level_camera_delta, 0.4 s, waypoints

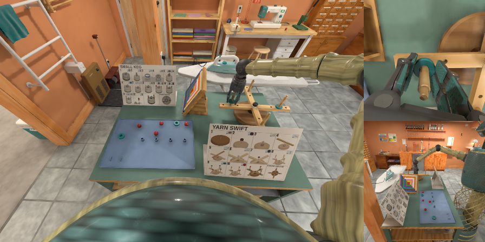R 341 618 706, 0 100 0, 93 0 -37, 39. Base. Head 3 50. Camera 1564, 0 77 64, 100 0 0

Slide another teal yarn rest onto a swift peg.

R500527500500500500493 B500500500
